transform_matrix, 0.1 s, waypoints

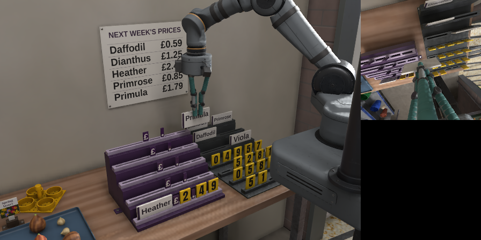R 540 123 244, 0 0 -100, 50 -87 0, 11. Base. Camera -351 717 623, 80 -48 -36, -52 -86 -2
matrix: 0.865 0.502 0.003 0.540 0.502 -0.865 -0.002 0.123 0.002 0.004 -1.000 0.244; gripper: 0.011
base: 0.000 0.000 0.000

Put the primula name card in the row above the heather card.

matrix: 0.863 0.504 0.007 0.522 0.504 -0.863 0.005 0.169 0.008 -0.001 -1.000 0.244; gripper: 0.000
